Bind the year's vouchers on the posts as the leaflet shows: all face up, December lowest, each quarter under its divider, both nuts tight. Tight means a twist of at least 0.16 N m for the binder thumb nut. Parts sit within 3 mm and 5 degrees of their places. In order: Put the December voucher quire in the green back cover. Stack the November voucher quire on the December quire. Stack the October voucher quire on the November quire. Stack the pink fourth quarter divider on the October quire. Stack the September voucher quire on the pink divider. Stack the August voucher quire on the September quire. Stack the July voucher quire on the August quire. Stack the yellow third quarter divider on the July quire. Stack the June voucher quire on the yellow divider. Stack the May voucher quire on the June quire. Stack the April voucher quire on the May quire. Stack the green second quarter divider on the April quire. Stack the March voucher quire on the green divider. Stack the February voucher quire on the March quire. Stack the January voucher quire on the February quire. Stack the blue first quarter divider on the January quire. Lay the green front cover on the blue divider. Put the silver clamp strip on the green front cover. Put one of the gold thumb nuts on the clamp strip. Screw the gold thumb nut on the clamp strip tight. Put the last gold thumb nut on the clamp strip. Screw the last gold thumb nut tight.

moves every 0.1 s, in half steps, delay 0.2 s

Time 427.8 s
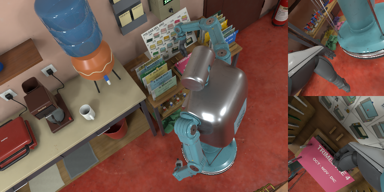C559 R515878546546544423467589531000t518552618i522563627m504561626e558802545 L486976351501599486508486401096t515512623i521394624m504394625e513861336

R500500500
hold
Rt499492502i500499500m500499500
Rt500494501i500499500m500499500
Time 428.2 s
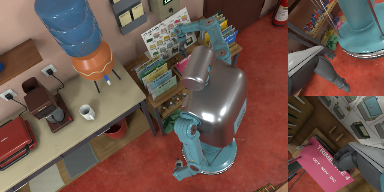C559 R515880546547544423468589531000t518552618i522563627m504561626e556803544 L486976351501599486508486401096t515512623i521394624m504394625e513861336

Rt501494501i500501500m500499500
Rt501494501i500501500
Rt499493501m500501500
Rt498492501
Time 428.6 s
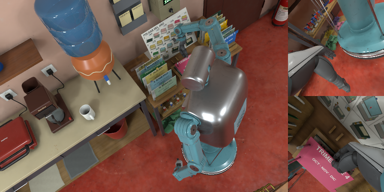C559 R515880546547544423468589532001t518546619i522563627m504561626e557803544 L486976351501599486508486401096t515512623i521394624m504394625e513861336

Rt498494501
Rm500499500
hold
hold
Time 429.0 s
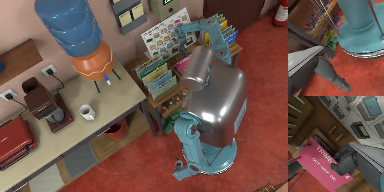C559 R515880546547544423468589532011t517537621i522564627m504562627e557803544 L486976351501599486508486401096t515512623i521394624m504394625e513861336

R496500504502500502500
R493500509504500504500
R491500513509500505500
R490496517511500507500
R490472517517500512500
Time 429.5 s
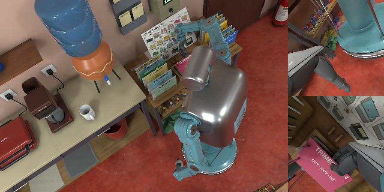C559 R514880547546547424466588533011t516537621i522564627m504561627e556803544 L486976351501599486508486401096t515512623i521394624m504394625e513861336

R491442515521500514500e545460506
R501414512523502512500t499497502e560450502
R509402509521502506500t499496502
R517398508516502503500t499495502
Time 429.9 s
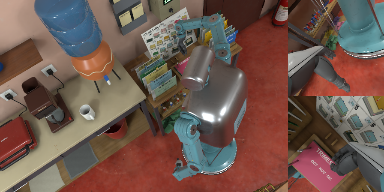C559 R512872551541560431459579545011t516536621i522564627m504561627e562798545 L486976351501599486508486401096t515512623i521394624m504394625e513861336

R521398510514504501500t499496502
R528404520516504501500t499497501
R537410531518502502500t499498501
R544422546521502506500
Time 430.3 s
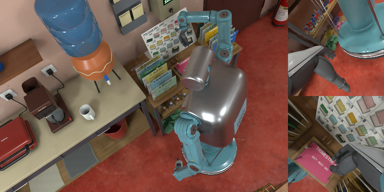C559 R515851553538570439458571556017t515531624i522564627m504561627e574791544 L486976351501599486508486401096t515512623i521394624m504394625e513861336

R550434560523502512500
R555448569525500514500
R557458575526500516500
R557464577526500516500
